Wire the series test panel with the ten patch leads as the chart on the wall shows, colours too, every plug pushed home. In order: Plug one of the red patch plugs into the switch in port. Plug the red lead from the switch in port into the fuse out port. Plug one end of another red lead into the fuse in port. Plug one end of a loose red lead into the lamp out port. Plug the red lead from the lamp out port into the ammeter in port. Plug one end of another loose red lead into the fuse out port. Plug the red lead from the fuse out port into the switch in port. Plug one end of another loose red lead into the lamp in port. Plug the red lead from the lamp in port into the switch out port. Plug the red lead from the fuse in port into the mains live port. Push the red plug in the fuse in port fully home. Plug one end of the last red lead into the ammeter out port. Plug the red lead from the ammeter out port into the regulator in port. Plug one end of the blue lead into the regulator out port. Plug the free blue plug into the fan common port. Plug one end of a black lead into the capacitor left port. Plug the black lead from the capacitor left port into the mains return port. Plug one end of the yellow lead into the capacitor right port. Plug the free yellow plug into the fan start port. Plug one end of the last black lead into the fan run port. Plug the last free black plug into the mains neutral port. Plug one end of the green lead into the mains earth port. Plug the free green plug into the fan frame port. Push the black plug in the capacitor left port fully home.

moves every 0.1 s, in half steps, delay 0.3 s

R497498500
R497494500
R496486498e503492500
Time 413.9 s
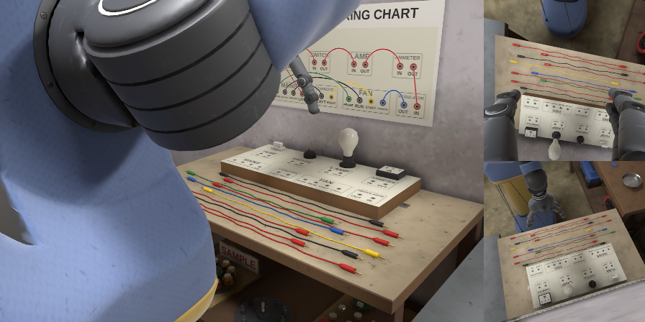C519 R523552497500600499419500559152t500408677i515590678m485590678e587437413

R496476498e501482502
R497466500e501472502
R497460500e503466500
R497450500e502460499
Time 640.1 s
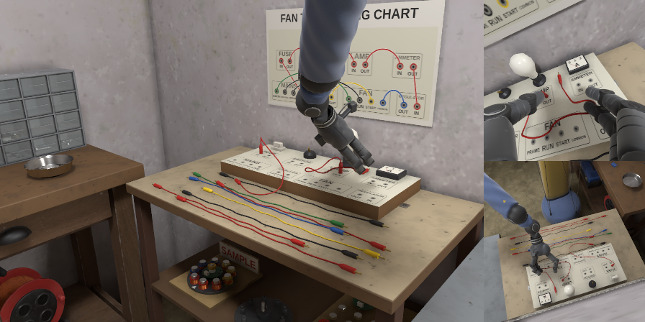C519 R575596522545573551537537415074t500451676i515548678m485548678e534473383

R530504449499546543500t500495500i500505500m500505500
R531506450497548539500m500504500
R531506450494550536500t500495500i500505500m500505500
R530504451493552535500m500504500
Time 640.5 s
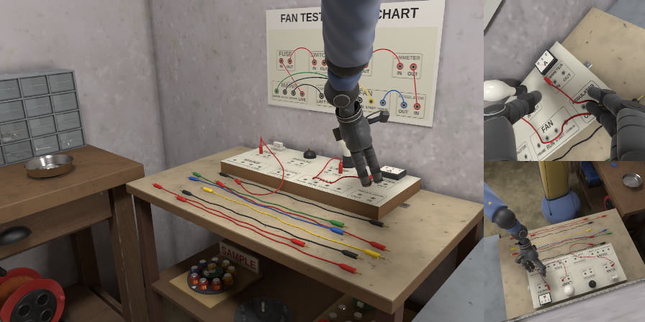C519 R582599509533585540492545411084t500446677i515552678m485552678e534473379

R528504453493554532500t500495500i500505500m500506500
R528504456492556531500i500504500
R528504456491558526500t500495500i500505500m500506500e498510551
R526504457489560525500
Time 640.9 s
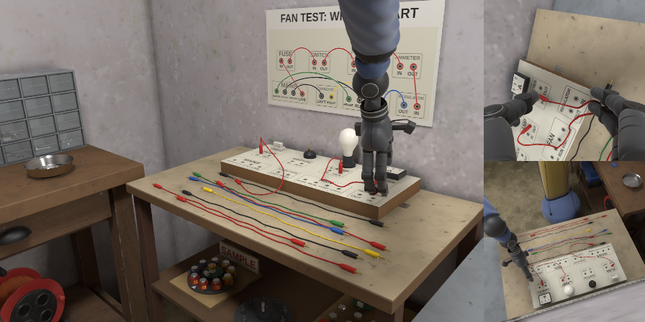C519 R589601498522594526446534423094t500441677i515557678m485557678e534475382

R525504458490560522500
R525506458490560519500m500501500
R523510459490560516500
R522514461489560515500
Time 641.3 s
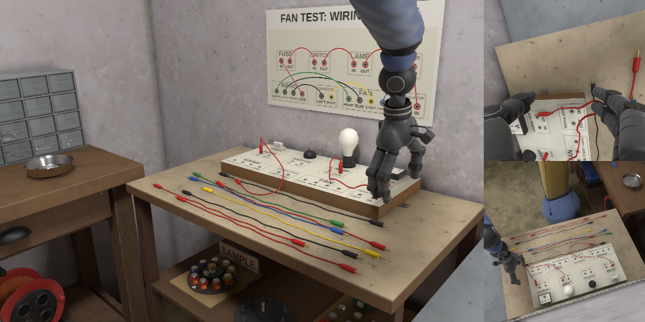C519 R596603488511599512412515454103t500436677i515562678m485563678e534477389

R516516469491552511500
R511520475492540506500
R506520485495526504500
R501518492497514503500
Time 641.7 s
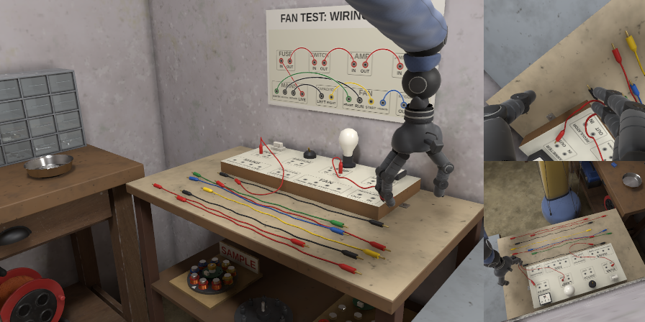C519 R600606480503600503400503493103t500436677i515562678m485563678e533480396

R499512496498506501500
R497506497499502498500
hold
R496498498
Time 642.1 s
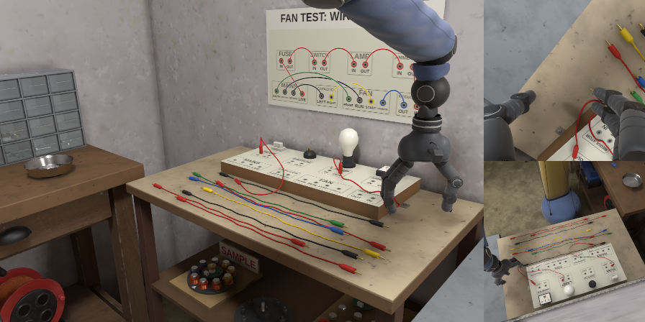C519 R602612477499600500401499511104t500436677i515562678m485563678e531485403

hold
hold
R497496500
hold
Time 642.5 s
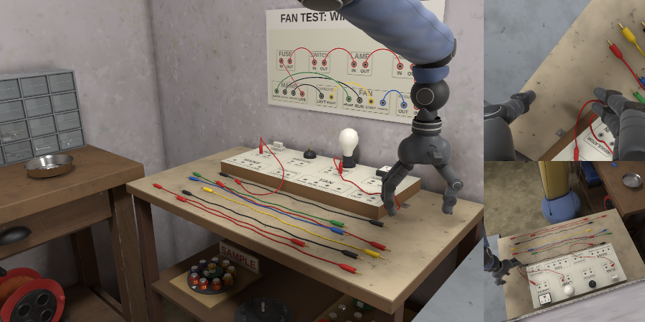C519 R602612477500600500401500511104t500436677i515562678m485563678e531486403

R497496500500502500500
hold
R496496498500500500500
hold
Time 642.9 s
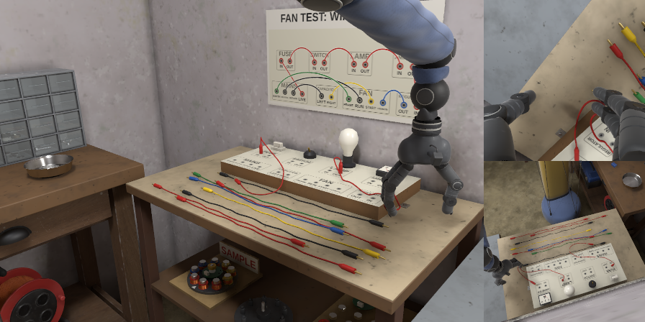C519 R602612477500600500401500512104t500436677i515562678m485563678e531486404

hold
hold
hold
hold
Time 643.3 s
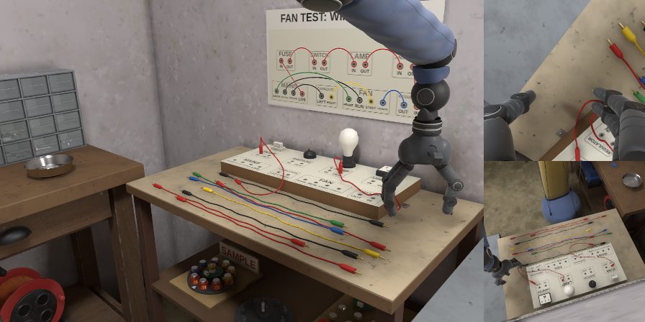C519 R602612477500600500401500512104t500436677i515562678m485563678e531486403

hold
hold
hold
hold
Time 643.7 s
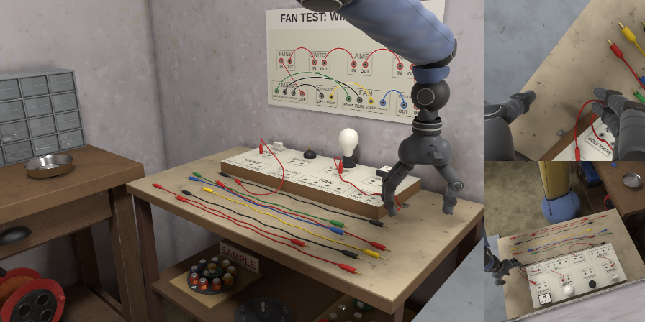C519 R602612477500600500401500512104t500436677i515562678m485563678e531486404

hold
hold
hold
hold
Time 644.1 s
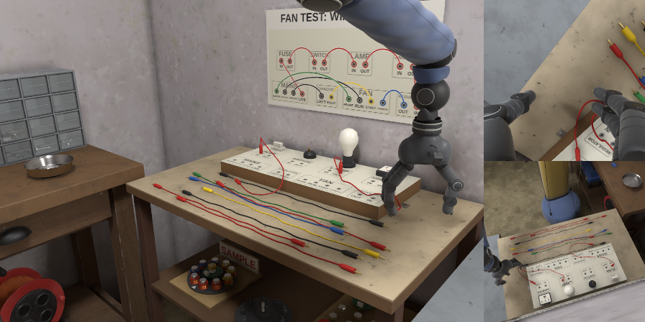C519 R602612477500600500401500512104t500436677i515562678m485563678e531486404

hold
R496496493
R498496486
R500496482
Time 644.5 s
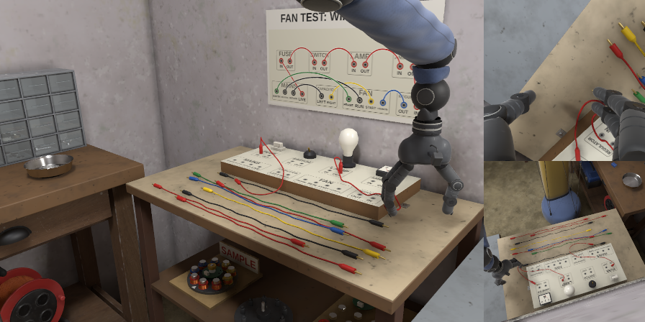C519 R602612477500600500401500512104t500436677i515562678m485563678e531486404

R500494482
R499494483
R498496486
hold
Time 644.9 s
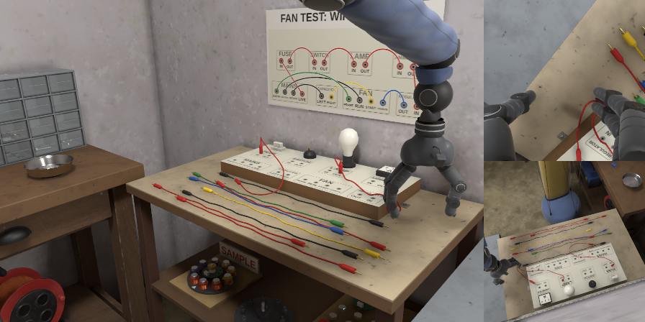C519 R603612473500600500401500512104t500436677i515562678m485563678e531485400

hold
R496496498
hold
hold
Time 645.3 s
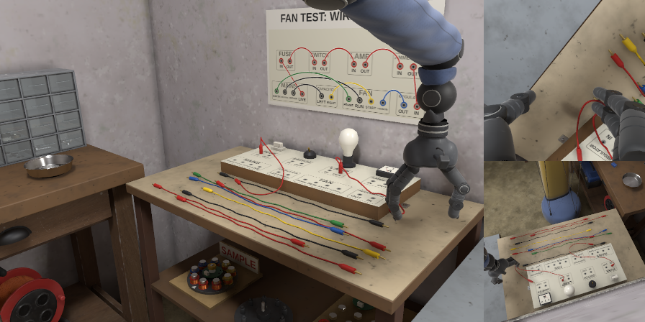C519 R603612472500600500401500512104t500436677i515562678m485563678e531485399

hold
hold
R496494498
hold
R496496498
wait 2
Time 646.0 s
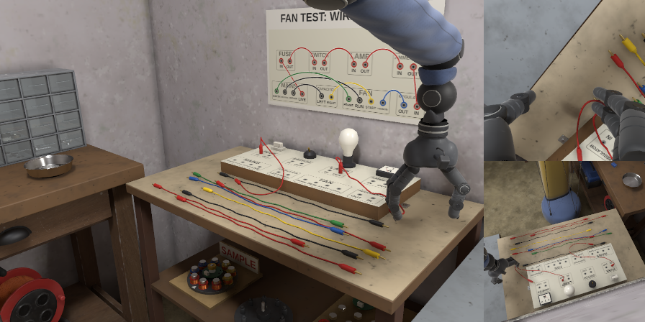C519 R603612471500600500401500512104t500436677i515562678m485563678e531485399

R498496491
R498496486
R498494488
hold
Rm500499500
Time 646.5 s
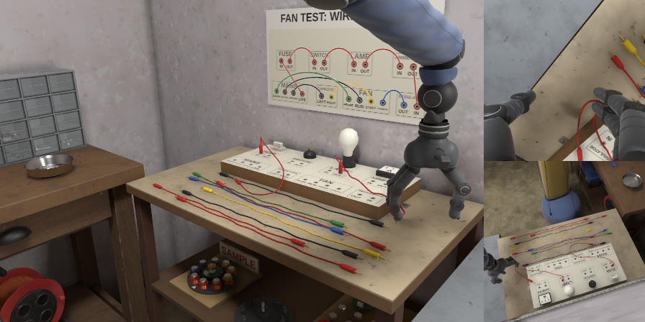C519 R604612470500600500401500512104t500436677i515562678m485563678e532485397

hold
R496496498
hold
R496496495
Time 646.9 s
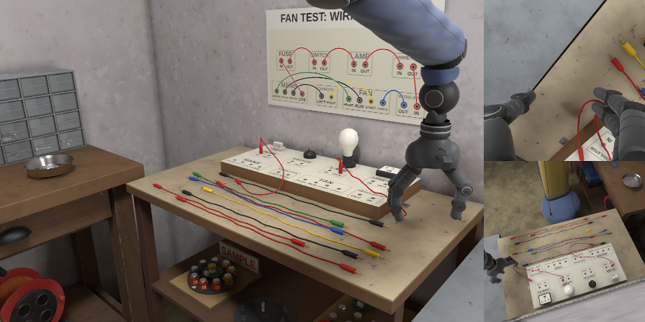C519 R604612469500600500401500512103t500436677i515562678m485563678e532485397

R498496491
R499496490m500500499
hold
hold
R494496500
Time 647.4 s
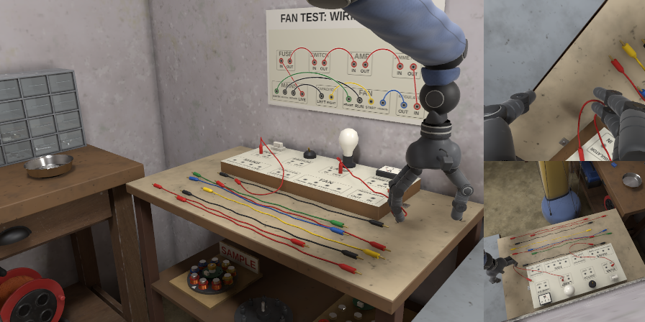C519 R604612468500600500401500512103t500436677i515562678m485562678e532485396

Rm500500501
hold
hold
hold
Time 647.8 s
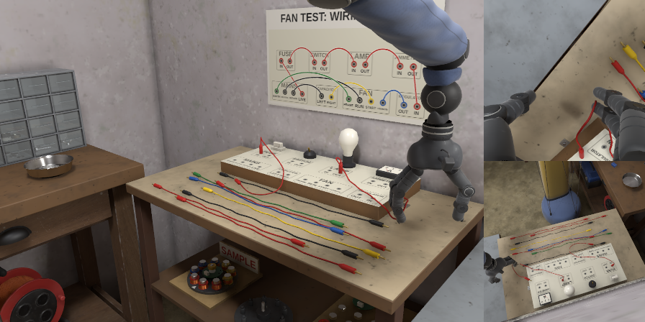C519 R604612468500600500401500512103t500436677i515562678m485563677e532485396

R498496494
R498496491
R498496491
hold
hold
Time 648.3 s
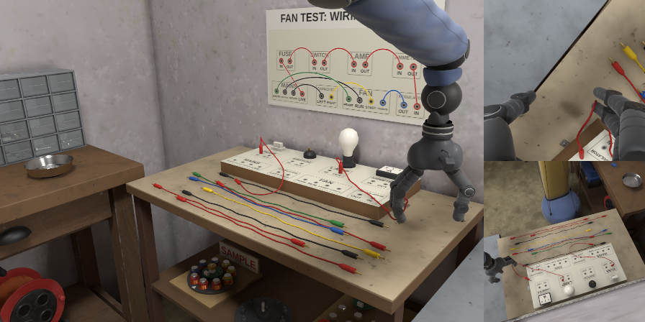C519 R604612467500600500401500512103t500436677i515562678m485563678e532485395

hold
hold
hold
Rm500499499
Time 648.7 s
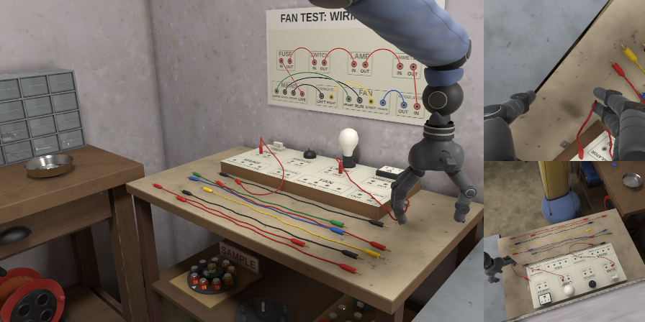C519 R604612466500600500401500512103t500436677i515562678m485563678e532485395

hold
R496496495
R498496491
hold
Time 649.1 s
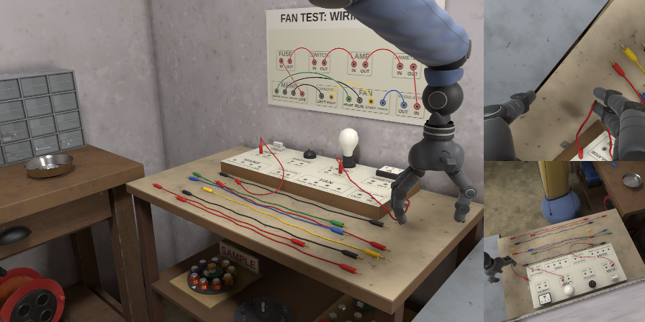C519 R604612466500600500401500512103t500436677i515562678m485562678e532485395

hold
Rm500500501
hold
Rm500500501
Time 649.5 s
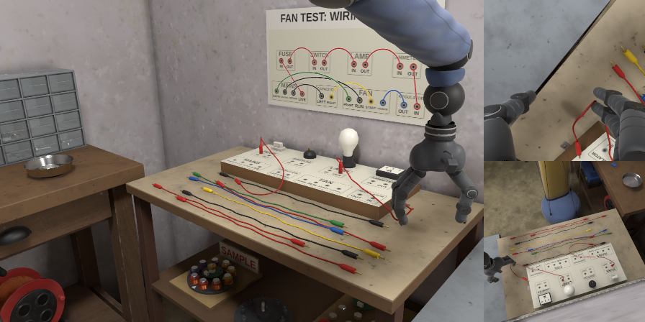C519 R605612465500600500401500512103t500436677i515562678m485562677e532485394

hold
hold
R498494494
R498494488
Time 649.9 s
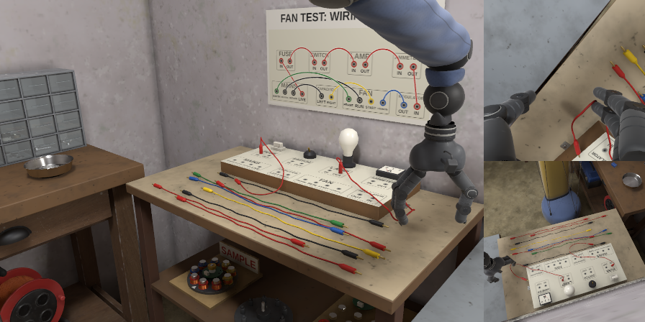C519 R604612465500600500401500512103t500436677i515562678m485563678e532485394

R498496491
hold
hold
hold
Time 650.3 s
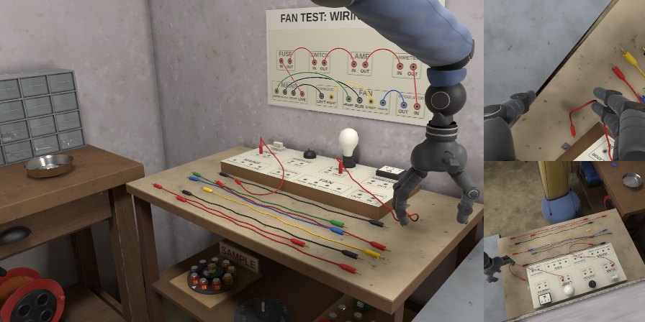C519 R605612464500600500401500512103t500436677i515562678m485563678e532485392

hold
R498496494
R498496488
hold
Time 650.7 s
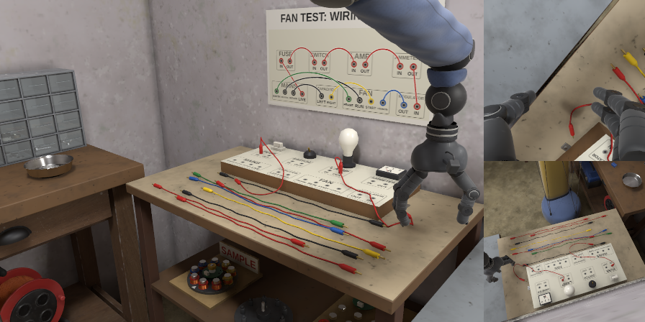C519 R605612464500600500401500512103t500436677i515562678m485562678e532485393

hold
hold
hold
hold
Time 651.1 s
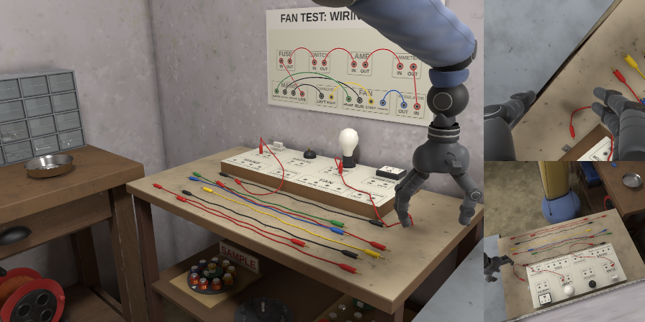C519 R605612463500600500401500512103t500436677i515562678m485562678e532484392

hold
R496494498
hold
Re499506517
Re500510516
R497494500e500516513
Re501518510
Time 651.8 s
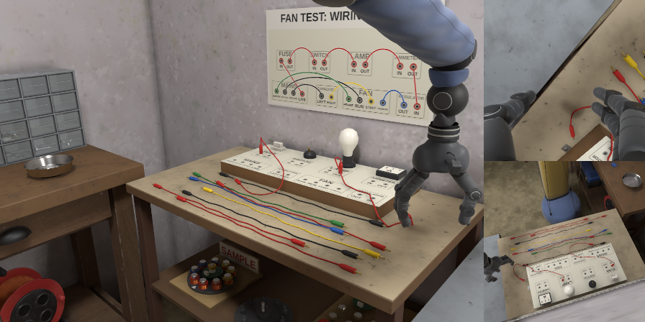C519 R605612463500600500401500512103t500436677i515562678m485562678e532484391

Re501520510
Re501522510
Re501522510
Re502524509
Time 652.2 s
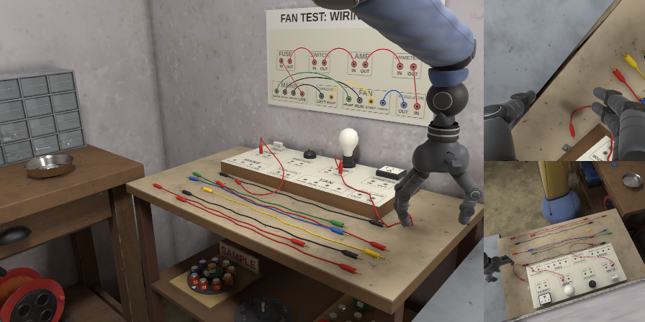C519 R605612463500600500401500512103t500436677i515562678m485562678e533486390

Re502526509
Re502528509
Re501526507
Re501528507
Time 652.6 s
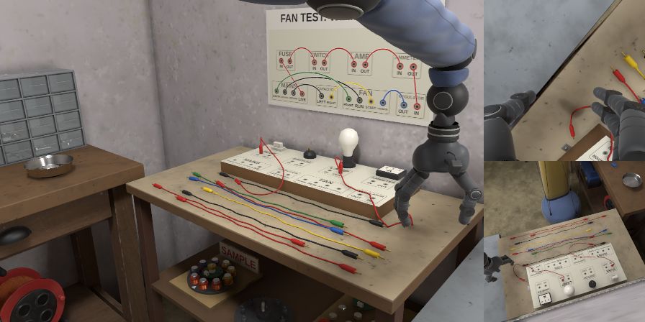C519 R605612463500600500401500512103t500436677i515562678m485562678e534489388

Re502530509
Re501530510
R496496501e501528510
Re501528510
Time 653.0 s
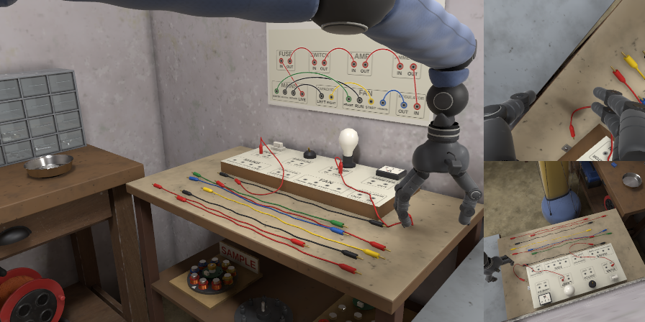C519 R605612463500600500401500512103t500436677i515562678m485562678e534495385

Re502530509
R496496498e502530509
Re501530507
Re501532510
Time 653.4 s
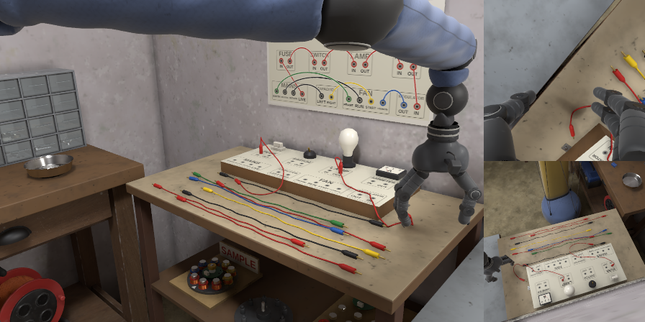C519 R605612463500600500401500512103t500436677i515562678m485562678e535498384

Re500530513
Re500526513
Re500526513
Re500526513
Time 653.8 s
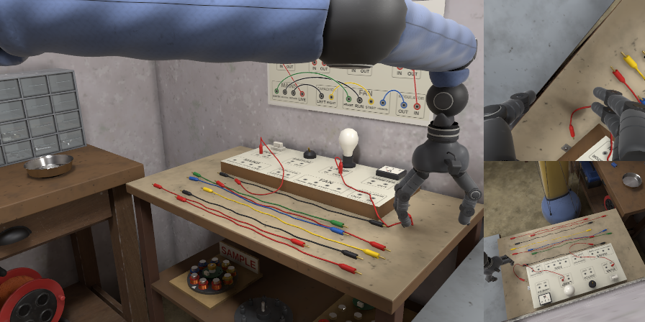C519 R605612463500600500401500512103t500436677i515562678m485562678e535504382

Re500518513
R497498500e500514513
Re502512514
hold
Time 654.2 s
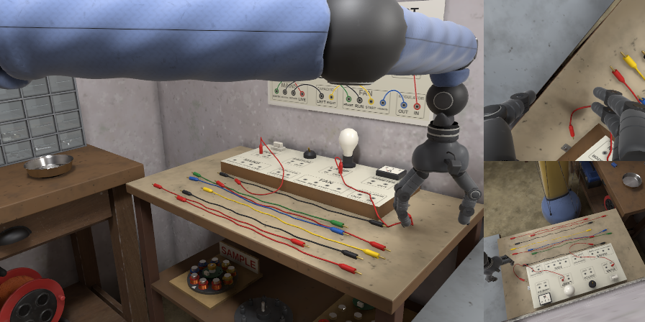C519 R605612463500600500401500512103t500436677i515562678m485562678e535509381

Re500508513
hold
R496500498e500510513
hold
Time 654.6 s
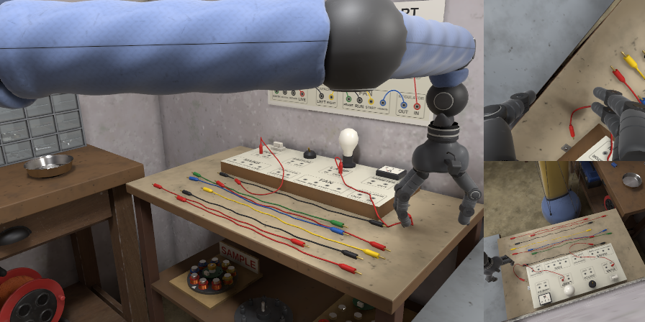C519 R605612463500600500401500512103t500436677i515562678m485562678e535510381

hold
hold
hold
R496480501506500498500t500503500i500498500m500498500
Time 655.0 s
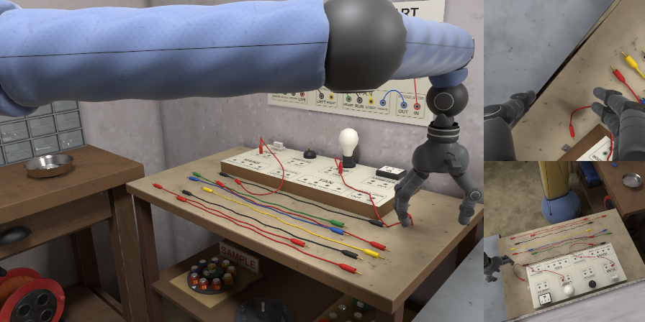C519 R605612463500600500401500512103t500436677i515562678m485562678e535510381

R497466503513502497500t500511500i500490500m500490500e499480467
R498468504529504497500t500512500i500488500m500489500e495478429
R496478511544504497500i500488500m500489500
R500494513555502501500t500505500i500488495m500489496
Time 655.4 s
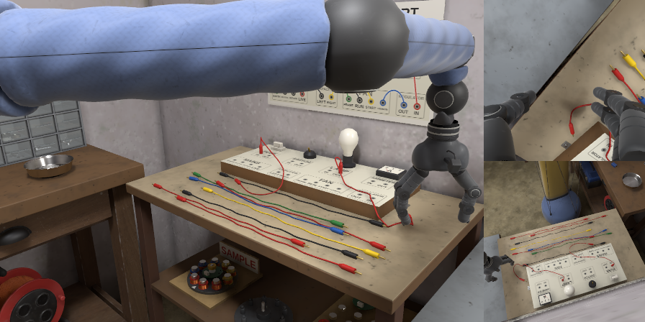C519 R605609463501600504401501512098t500439677i515560678m485560678e535508376

R504504520563500507500t500503500i500488489m500488491
R505510527567498514500t500507496i500488484m500488487
R506510532565492521500t500511489i500489486m500488485
R508510538556484526500t500512485i500489492m500489490
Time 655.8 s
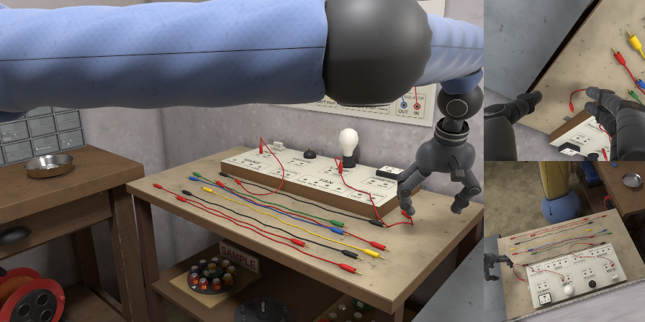C519 R605608468500591541401494514072t500449677i515543674m485545675e532513352

R505508543542478525500t500512486i500489497m500490495
R498502544518476516500t500509491i500494499m500491498
R493494542498474507500t500506496i500495500m500494499
R489488540482474500500t500505499i500498500
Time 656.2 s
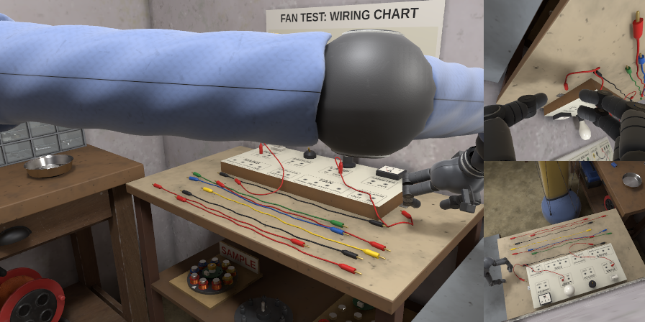C519 R606610476482570569403475500048t500461665i515531661m485532661e531520349

R485484538467474489500t500506500
R481484534455474478500t500502499i500496499m500496499
R480490530446474473500t500501500i500499500m500499500
R481498524443478469500t500504498i500496498m500496498
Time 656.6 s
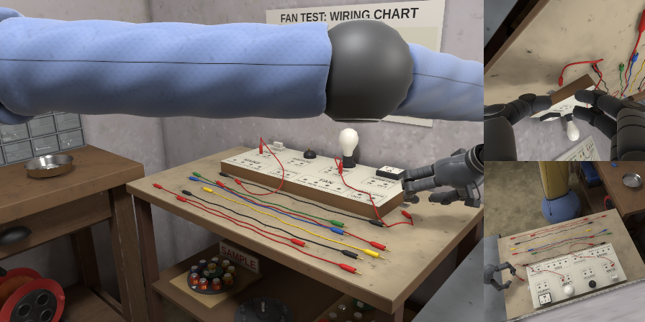C519 R605609485466575557406471482031t500471659i515525660m485525660e535514381

R483506520451482470500t500502500i500502500m500502500
R485516510462486477500t500502501m500502501
R490520503473492483500
R493518504484496490500t500500501m500501501
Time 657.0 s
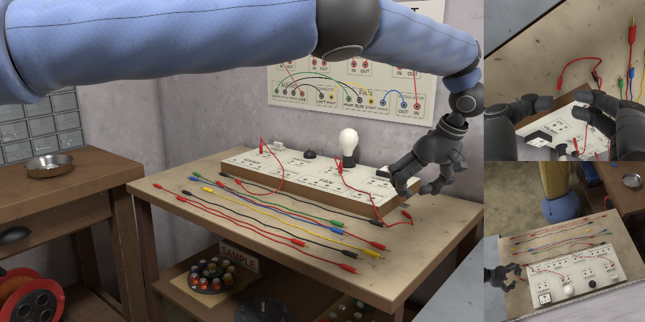C519 R602610490478595521405483474025t500474657i515522659m485522659e533500405

R493514501492498494500
R494506500
R496500498
R494498500
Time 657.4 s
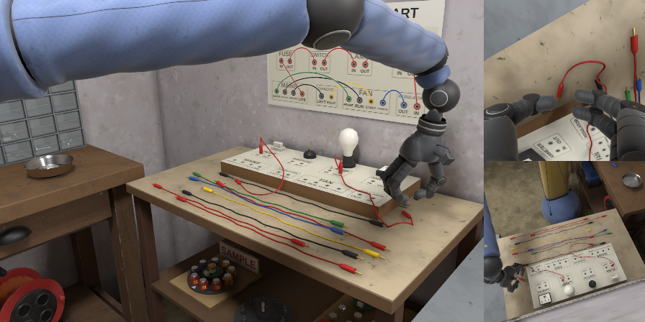C519 R601615491485599508405488472028t500474659i515525660m485525660e531499413

hold
hold
hold
R499516498t500505500i500495500m500495500
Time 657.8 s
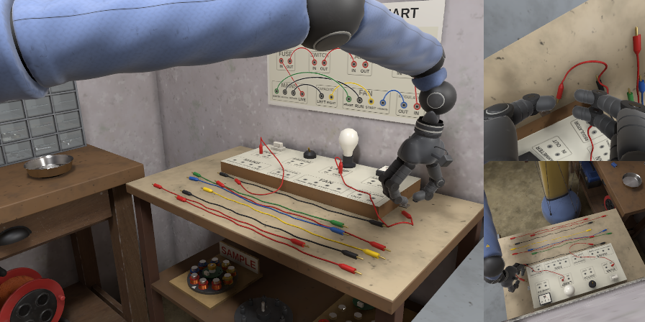C519 R601615491486599508405488472028t500474659i515525660m485524660e531499413

R500536497
R499538498t500505500m500495500
R497528500t500500499i500499500m500499499
R496518498t500505497i500496498m500495498
R495514497t500500499i500499500m500498499
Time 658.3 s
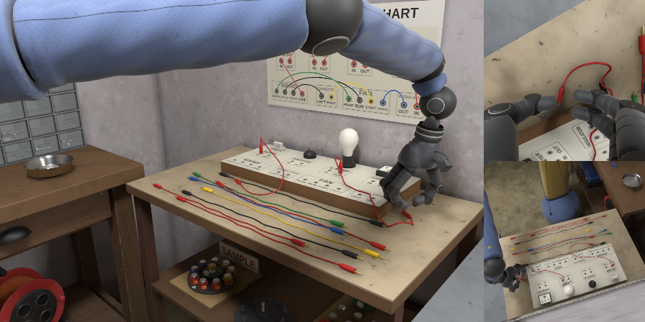C519 R602620491485599507405488472022t500478659i515522660m485521660e531502415

R496510498t500505497i500495498m500495498
R497508500t500500501i500500501m500500501
Rt500504499i500496499m500497499
R496498498t500498503i500502502m500503502
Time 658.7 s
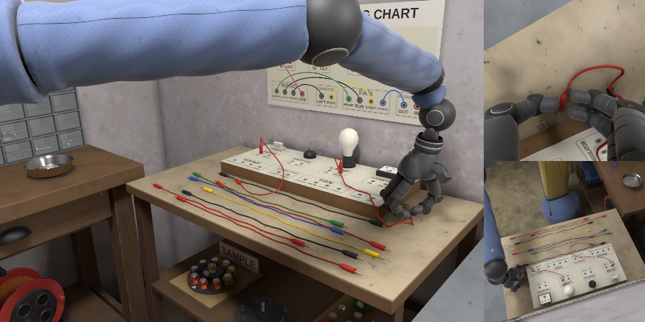C519 R602626491485599508405488472014t500481657i515518659m485517659e531506415

Rt500502502i500497501m500497501
Rt500503501i500497501m500497501
R496498498t500504501i500495500
Rt500504500i500495500m500495500
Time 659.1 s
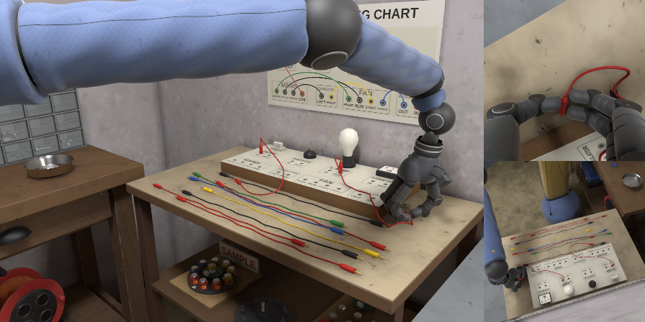C519 R602627491486599508405488472011t500483657i515517659m485517659e531506415

Rt500498500i500495500m500500501
Rt500501499i500497499m500498499
Rt500509495i500492496m500492496
Rt500516491i500488493m500487493
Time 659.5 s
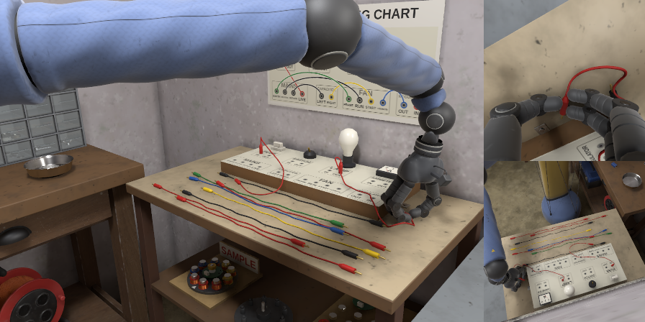C519 R602627491486599508405488472005t500486659i515514660m485513660e531506415

Rt500517490i500487492m500486492
hold
Ri500487493
hold
